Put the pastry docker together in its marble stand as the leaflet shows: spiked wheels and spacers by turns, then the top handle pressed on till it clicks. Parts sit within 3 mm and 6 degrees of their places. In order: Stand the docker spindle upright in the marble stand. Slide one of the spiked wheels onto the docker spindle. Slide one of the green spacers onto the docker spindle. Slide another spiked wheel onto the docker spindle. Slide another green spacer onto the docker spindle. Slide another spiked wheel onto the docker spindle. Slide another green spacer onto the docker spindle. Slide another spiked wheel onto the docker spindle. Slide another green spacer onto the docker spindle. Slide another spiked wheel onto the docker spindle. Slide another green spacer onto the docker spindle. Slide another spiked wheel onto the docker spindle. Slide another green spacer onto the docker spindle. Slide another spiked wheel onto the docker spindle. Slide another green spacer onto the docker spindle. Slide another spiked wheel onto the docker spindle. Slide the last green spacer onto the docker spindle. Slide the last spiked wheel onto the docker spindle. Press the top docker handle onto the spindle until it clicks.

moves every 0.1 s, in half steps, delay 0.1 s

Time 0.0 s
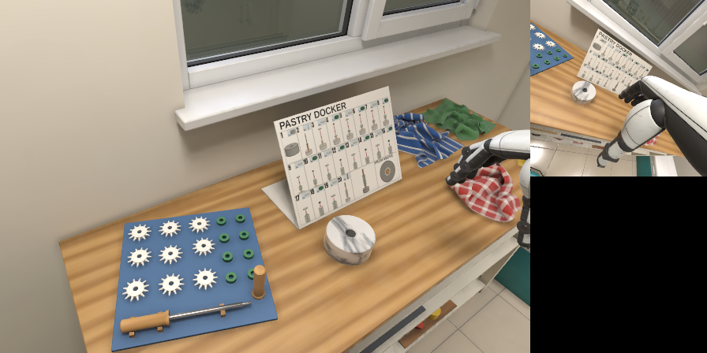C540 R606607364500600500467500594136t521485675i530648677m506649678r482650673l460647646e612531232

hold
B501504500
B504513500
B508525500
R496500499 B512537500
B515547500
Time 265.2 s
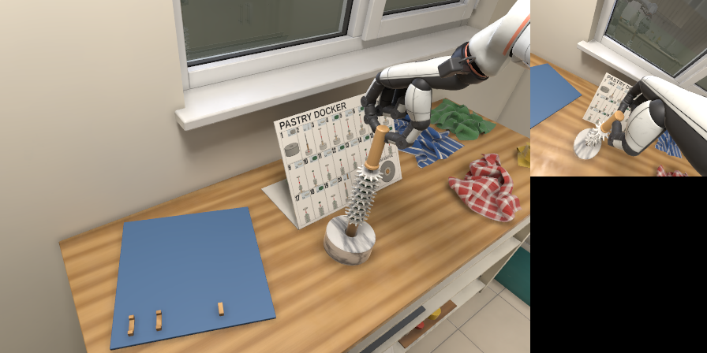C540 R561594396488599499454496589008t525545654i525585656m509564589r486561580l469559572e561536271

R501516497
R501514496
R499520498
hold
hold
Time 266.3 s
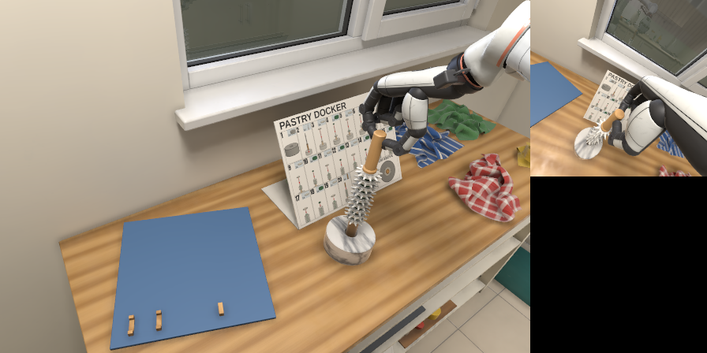C540 R561597397488599499454496589007t525546654i525585657m509564589r486561580l469559572e561536271

hold
hold
hold
R501500497
R501504497t500507497i501492496
R499504498t500502499i500497499
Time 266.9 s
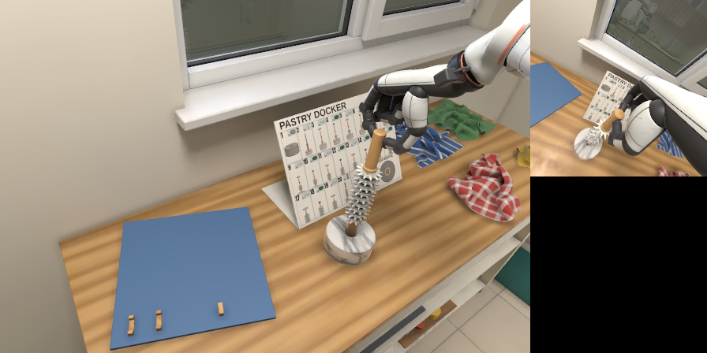C540 R562597397488599499454496589007t525546654i525585657m509564589r486561580l469559572e561536271

Rt500499500i500501500
Rt500499500
Rt500498500i500502500
Rt500498500i500502500
Rt500494501i499507500m500499502r500499502l500499502
Rt499490500i498512499m500499508r500496505
Rt499492501i499510500m500499508r500497509l501497507
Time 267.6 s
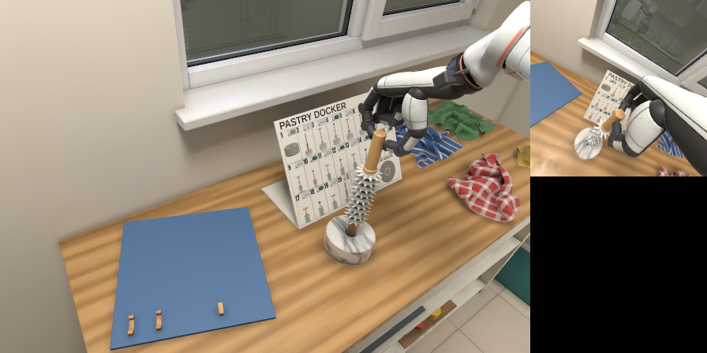C540 R561597397488599499454496589013t525542654i525589657m509564589r486560580l469559573e561536271

Rt499496500m500500509r500499506l501499504
Ri500501500m500499508r500500504l502497505
Rm500499507r500500503l501498504
R501496497t500499500i500501500l501498504
R501480497t498494506i498506506m500500502r500500503
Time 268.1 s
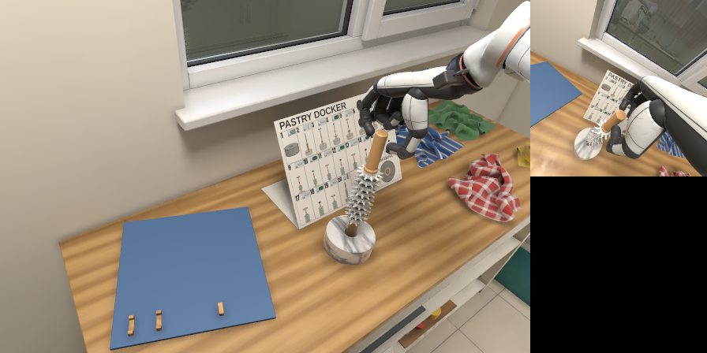C540 R561597397488599499454496589024t524534655i524598656m509562604r486557590l470555581e561536271

R501460496t495493510i498508510r500500503l500500502
R499442492i498507509r500500503l500501502
R499434485t499497505
R498444463
R497462435
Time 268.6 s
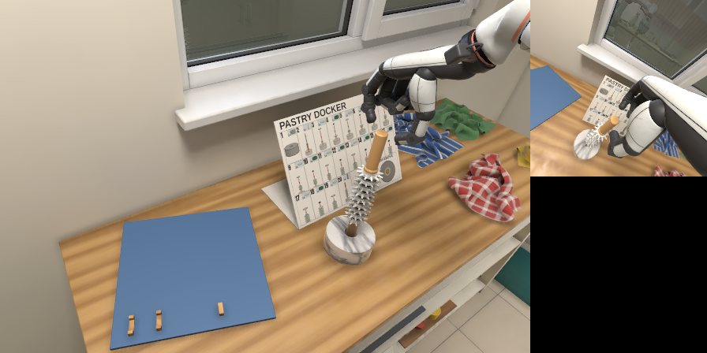C540 R561586395488599499454496589036t519527665i521607667m509562605r486557593l470555584e561535270

R497472417
R496474406
R495478409
R496480417
R497486435496500499500
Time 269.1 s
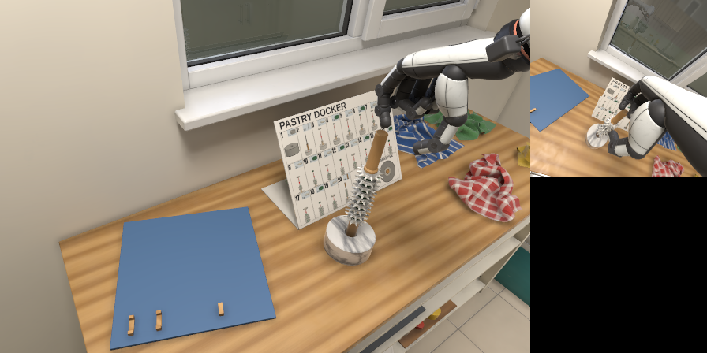C540 R561578372488599500454494589037t521526665i521607667m509562605r486557594l470555584e554531246

R499490458
R500496481
hold
hold
hold
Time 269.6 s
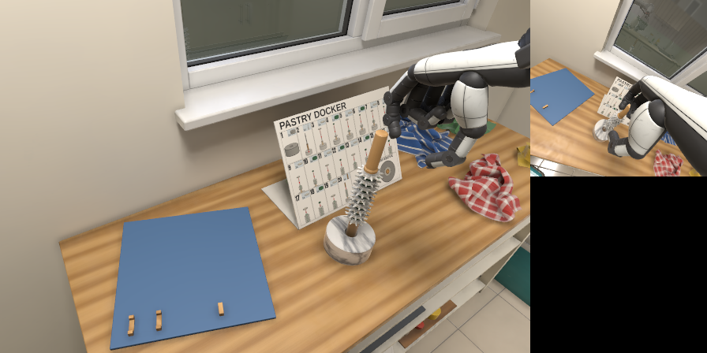C540 R561576364489599499454496589037t521526665i521607667m509562605r486557594l470555584e552531242

hold
hold
hold
R500500500
hold
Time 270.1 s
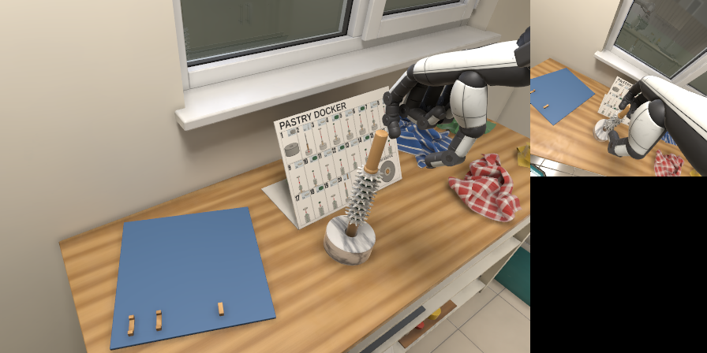C540 R561576364489599498454496589037t521526665i521607667m509562605r486557594l470555584e553531243

hold
hold
hold
hold
hold
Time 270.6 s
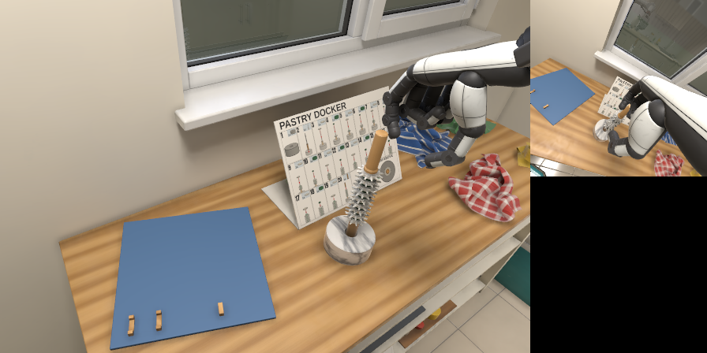C540 R561576364489599498454496589037t521526665i521607667m509562605r486557594l470555584e553531243

done
